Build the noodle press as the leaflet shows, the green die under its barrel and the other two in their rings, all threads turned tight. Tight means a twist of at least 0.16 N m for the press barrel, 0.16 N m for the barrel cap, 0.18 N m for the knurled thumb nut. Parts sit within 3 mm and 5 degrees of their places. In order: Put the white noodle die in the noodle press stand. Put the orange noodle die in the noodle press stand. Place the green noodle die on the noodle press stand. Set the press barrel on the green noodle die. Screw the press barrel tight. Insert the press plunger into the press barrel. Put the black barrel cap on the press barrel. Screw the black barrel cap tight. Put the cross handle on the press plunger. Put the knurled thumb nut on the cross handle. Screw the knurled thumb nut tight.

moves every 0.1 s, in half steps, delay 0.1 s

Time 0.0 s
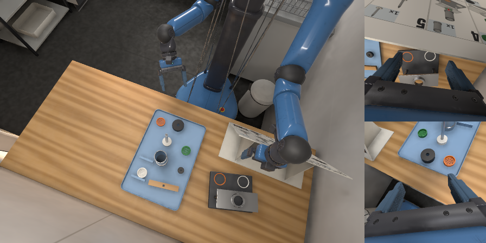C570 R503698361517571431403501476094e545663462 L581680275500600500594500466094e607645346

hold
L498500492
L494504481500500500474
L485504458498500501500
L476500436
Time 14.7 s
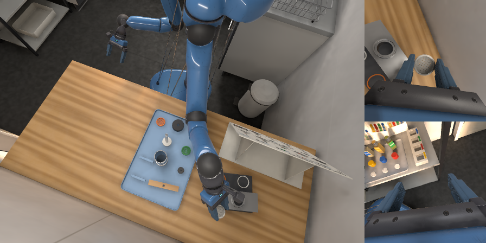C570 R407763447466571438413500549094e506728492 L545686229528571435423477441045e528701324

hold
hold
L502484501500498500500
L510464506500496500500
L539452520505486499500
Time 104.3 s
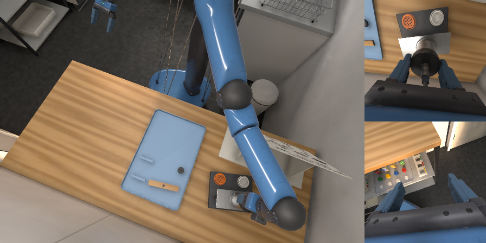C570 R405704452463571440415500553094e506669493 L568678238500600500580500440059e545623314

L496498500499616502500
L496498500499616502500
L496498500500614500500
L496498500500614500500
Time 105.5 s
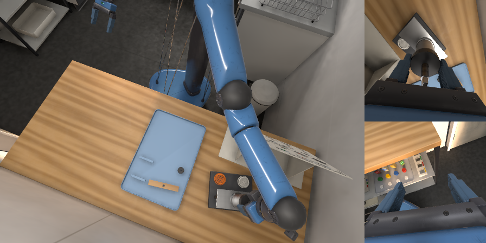C570 R404704452463571440415500553094e506669493 L568678238500600500413500451059e545623314

hold
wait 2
L499498502500500500500
hold
hold
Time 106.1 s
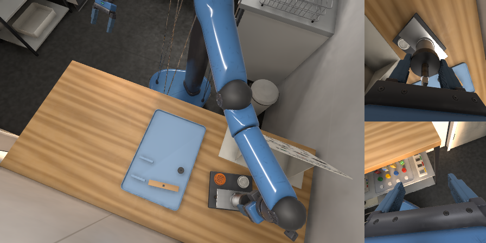C570 R404704452463571440415500553094e506669493 L568678238500600500413500451059e545623314

hold
L499498502500500500511
hold
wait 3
L500500500500476500500
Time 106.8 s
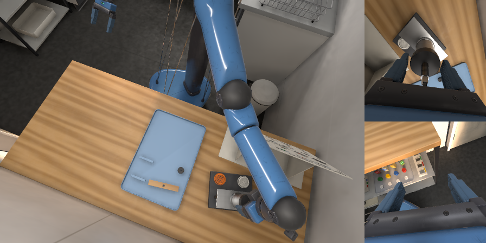C570 R404704452463571440415501553094e506669493 L568678238500600500413500451070e545623314

L497500501500444500500
L497500501500416500500
L498500499502398501500
L500498500502390501500
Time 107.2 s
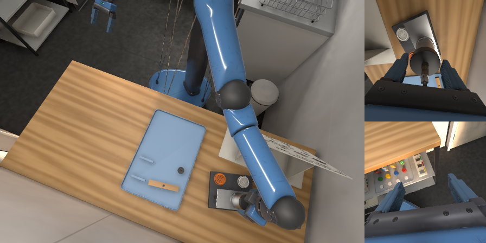C570 R404704452463571440415501553094e506669493 L568678238500600500455500411070e545623314

L500498500500386500500
L502500501500386500500
L502500501500386500500
L500498500500386500500
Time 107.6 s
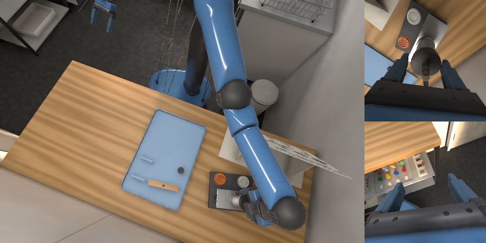C570 R404704452463571440415501553094e506669493 L568678238499600500539500408070e545623314

L500500500500386500500
L500500500502386501500
L499500502502386501500
L500498500500386500500
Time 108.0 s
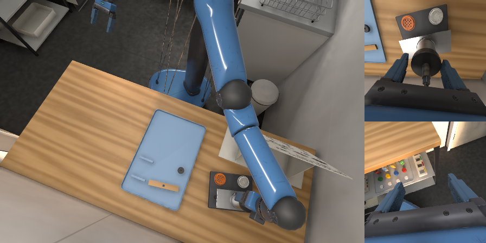C570 R404704452463571440415501553094e506669493 L568678238499600500596501471070e545623314

L500500500500386500500
L500498500500386500500
L500498500502388501500
L500500500502388501500
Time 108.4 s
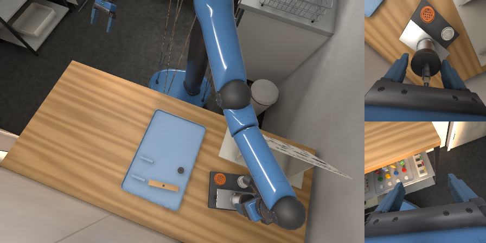C570 R404704452463571440415501553094e506669493 L568678238499600500584500555070e545623314

L502500501500386500500
L500500500500386500500
L500498500500386500500
L500498500500386500500
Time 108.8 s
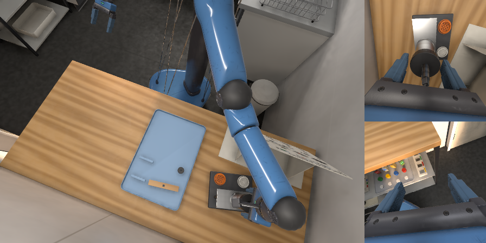C570 R404704452463571440415501553094e506669493 L568678238500600500512500599070e545623314

L499500502500386500500
L499500502500386500500
L500500500500386500500
L500500500500386500500
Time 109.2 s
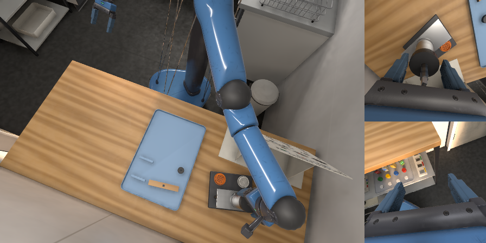C570 R404704452463571440415501553094e506669493 L568678238500600500431500573070e545623314

L500498500500386500500
L500498500502398501500
L500500500500418500460
L502500501500448500460
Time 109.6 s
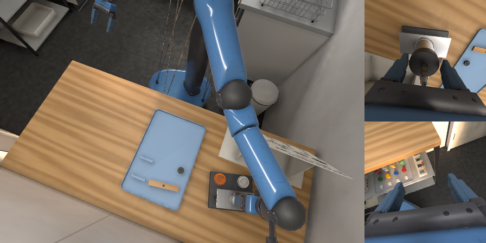C570 R404704452463571440415501553094e506669493 L568678238500600500400500505070e545623314

L500500500500478500460
L500498500500494500460
L497500501500500500460
L497500501500502500490
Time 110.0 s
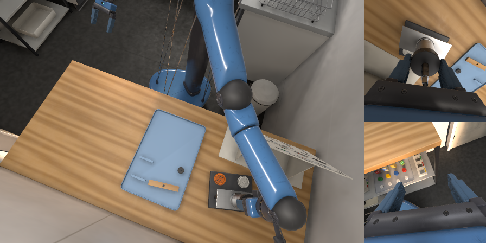C570 R405704452463571440415500553094e506669493 L568678238500600500400500495060e545623314

L497500501500502500490
L497500501500522500490
L497500501500554500500
L497500501500584500500
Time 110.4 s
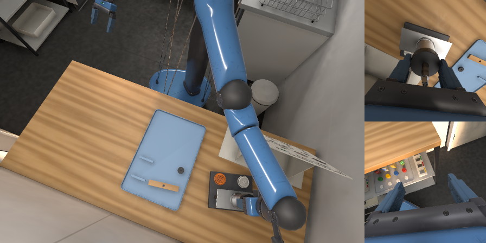C570 R404704452463571440415500553094e506669493 L568678238500600500401500514059e545623314

L497500501500604500500
L497500501500614500500
L497500501500616500500
L497500501500616500500
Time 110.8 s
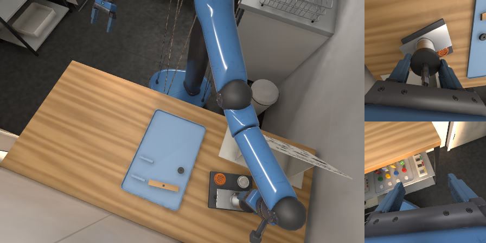C570 R405704452463571440415500553094e506669493 L568678238500600500443500582059e545622314

L497500501499616502500
L497500501499616502500
L497500501500616500500
L495498502500616500500
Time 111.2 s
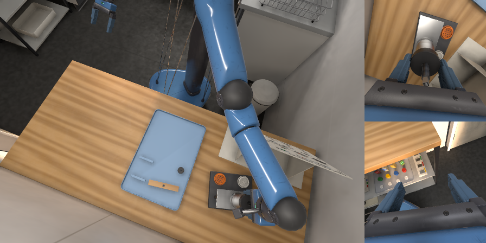C570 R404704452463571440415500553094e506669493 L568678238500600500526500596059e545622314

L495498502499616502500
L496498503499616502500
L496498503499616502500
L496498503499616502500
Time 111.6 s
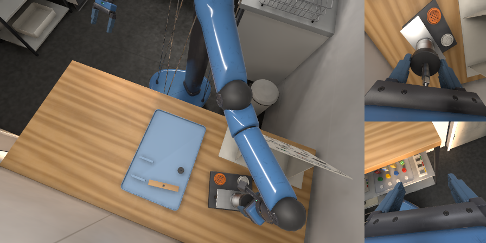C570 R404704452463571440415500553094e506669493 L568678237500600500591500542059e545622314

L496498503499616502500
L496498503499616502500
L496498503499616502500
L496498503499616502500
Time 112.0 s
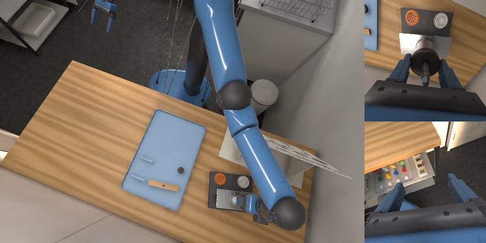C570 R404704452463571440415500553094e506669493 L568678237500600500590500457059e545623314

L496498503500616500500
L496498503500616500500
L496498503502616501500
L497498501500616500500
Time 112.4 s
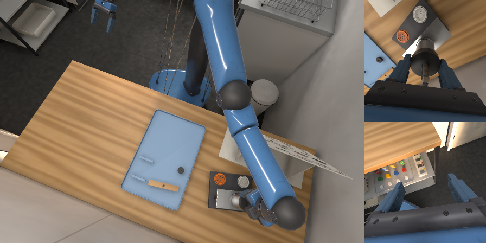C570 R404704452463571440415500553094e506669493 L568678238500600500525500403059e545623314

L497498501500616500500
L497498501500616500500
L497498501500616500500
L497498501500602500500
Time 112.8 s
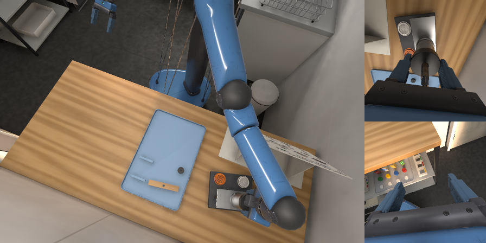C570 R404704452463571440415500553094e506669493 L568678238500600500442500419059e545623314

L497498501500584500500
L497498501500556500500
L497498501500524500500
hold
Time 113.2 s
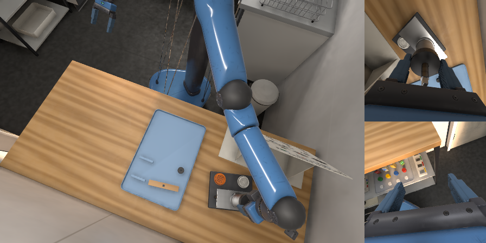C570 R404704452463571440415500553094e506669493 L568678238500600500414500450059e545623314

L497498501500502500500
L497498501500502500511
hold
hold
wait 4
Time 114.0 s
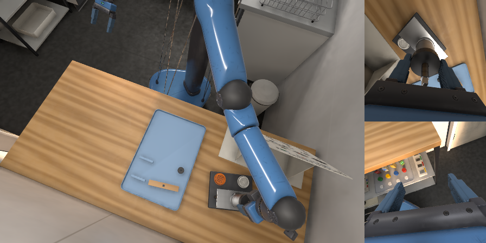C570 R404704452463571440415500553094e506669493 L568678238500600500413500450060e545623314

hold
hold
L502500501500478500500
L502500501500446500500
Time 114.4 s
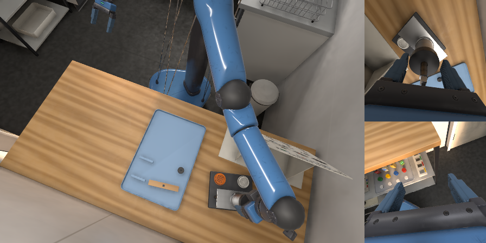C570 R404704452463571440415501553094e506669493 L567678238500600500414500449070e545623314

L500500500500418500500
L500500500500398500500
L500498500500388500500
L500498500500386500500
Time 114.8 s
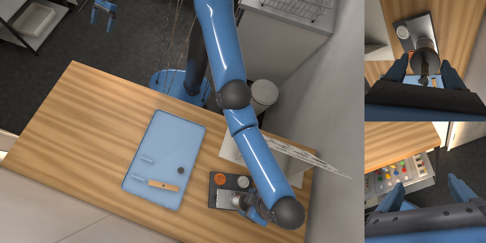C570 R404704452463571440415501553094e506669493 L568678238500600500465500406070e545623314

L500498500500386500500
L500500500500386500500
L500500500502386501500
L500500500502386501500
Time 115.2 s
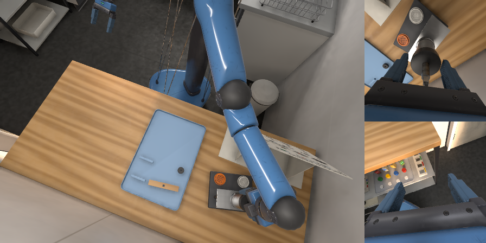C570 R404704452463571440415501553094e506669493 L568678238500600500549500413070e545623314

L500498500500386500500
L499498502500386500500
L499500502500386500500
L500500500500386500500
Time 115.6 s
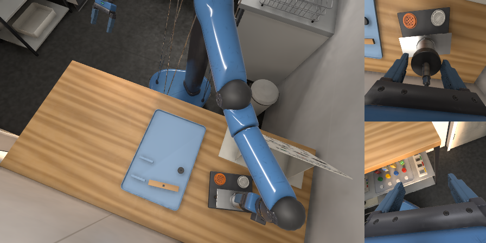C570 R404704452463571440415501553094e506669493 L568678238500600500598500482070e545623314

L500500500500386500500
L500500500500388500500
L500500500500388500500
L500498500500386500500
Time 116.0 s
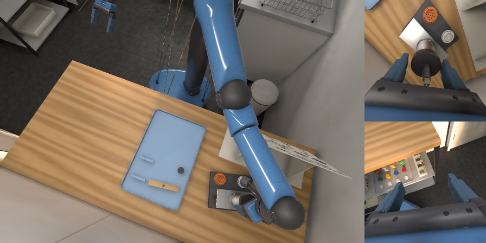C570 R404704452463571440415501553094e506669493 L568678238500600500577500564070e545623314

L502498501500386500500
L502500501500386500500
L500500500500386500500
L500498500499386502500
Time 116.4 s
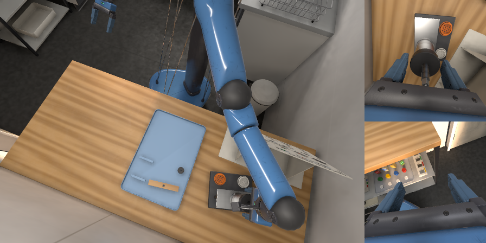C570 R404704452463571440415501553094e506669493 L568678238500600500501500600070e545623314

L500498500499386502500
L499500502500386500500
L500500500500386500500
L500500500502386501500
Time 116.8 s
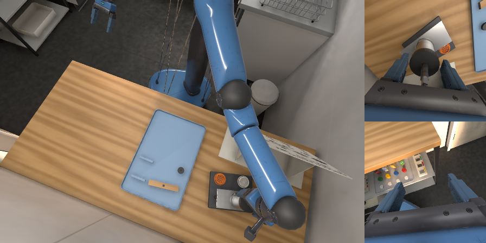C570 R404704452463571440415501553094e506669493 L568678238500600500424500565070e545623314

L500498500502400501500
L500500500500418500460
L500500500500446500460
L500500500500478500460
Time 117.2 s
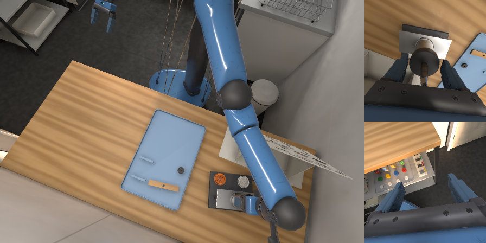C570 R404704452463571440415501553094e506669493 L568678238499600500400499500070e545622314

L500498500
hold
L497498501500500500460
L497498501500500500490
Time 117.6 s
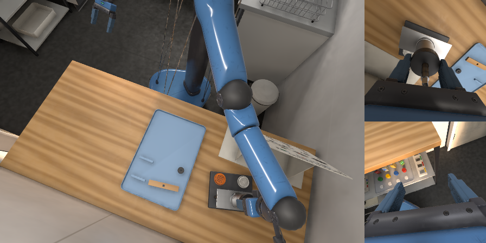C570 R404704452463571440415500553094e506669493 L568678238500600500400500495059e545623314

L497498501500522500490
L497498501500556500490
L497500501500584500500
L497500501500602500500
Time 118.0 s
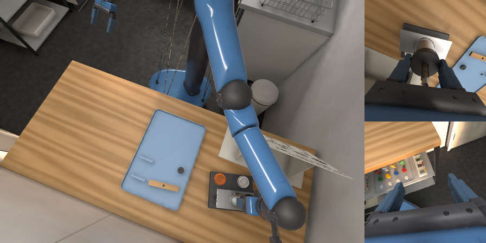C570 R404704452463571440415500553094e506669493 L568678238500600500403500523059e545622314

L497500501500612500500
L497498501500616500500
L497498501500614500500
L497498501499614502500
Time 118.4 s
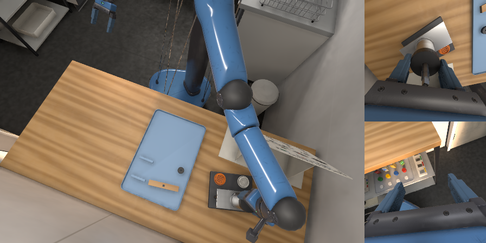C570 R405704452463571440415500553094e506669493 L568678238500600500453500588059e545622314

L497498501499616502500
L497498501499616502500
L497498501499616502500
L496498503499616502500
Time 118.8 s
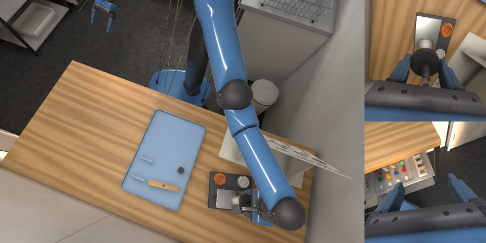C570 R404704452463571440415500553094e506669493 L568678238500600501537500593059e545622314

L496498503499616502500
L496498503499616502500
L496498503499616502500
L496498503499616502500
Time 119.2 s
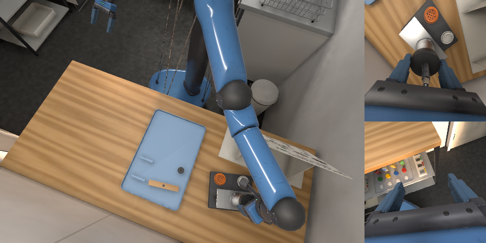C570 R404704452463571440415500553094e506669493 L568678238500600500595500531059e545623314

L496498503499614502500
L496498503499614502500
L496498503499616502500
L496498503501616503500
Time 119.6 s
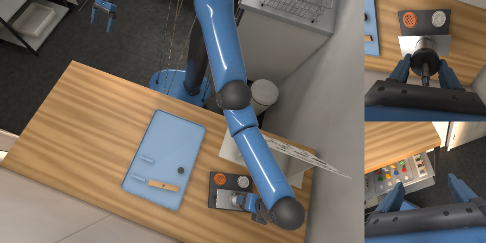C570 R404704452463571440415500553094e506669493 L568678238500600500585500448059e545623314

L497498501502616501500
L497498501500616500500
L497498501502614501500
L497498501502614501500
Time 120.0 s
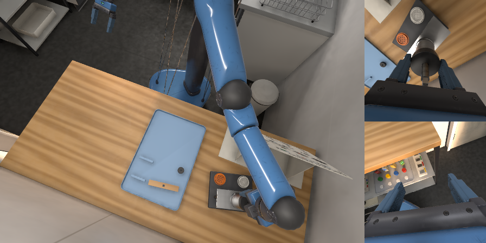C570 R404704452463571440415500553094e506669493 L568678238500600500514500401059e545623314

L496498503500616500500
L497498501500616500500
L497498501502604501500
L497498501500584500500
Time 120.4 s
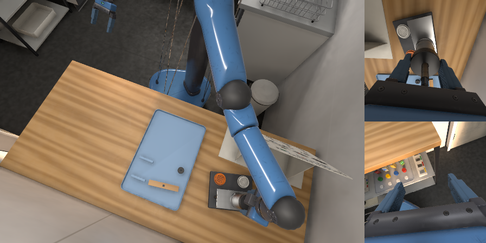C570 R405704452463571440415500553094e506669493 L568679238500600500434500425059e545623314

L497498501500554500500
L497498501500524500500
hold
hold
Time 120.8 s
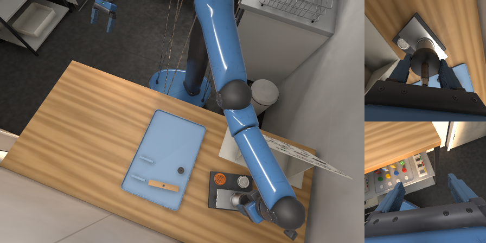C570 R404704452463571440415500553094e506669493 L568679238500600500413500451059e545623314

L497498501500500500511
hold
hold
hold
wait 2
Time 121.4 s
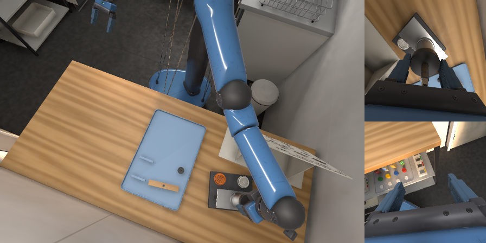C570 R404704452463571440415500553094e506669493 L568678238500600500413500451070e545623314

L500500500500492500500
L502500501500464500500
L502500501500434500500
L500500500502412501500
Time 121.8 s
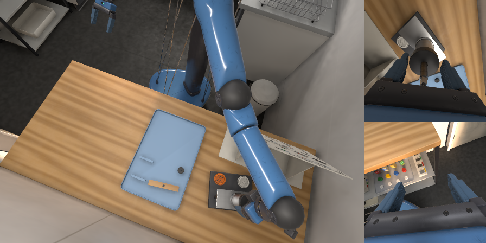C570 R404704452463571440415501553094e506669493 L568678238500600500424500435070e545623314

L500498500502398501500
L500498500500394500500
L500498500500394500500
L499500502500392500500
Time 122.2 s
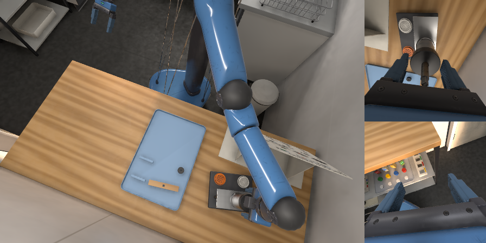C570 R404704452463571440415501553094e506669493 L568678238499600500491500400070e545623314

L500500500500392500500
L500500500502392501500
L500498500502392501500
L501500503500392500500
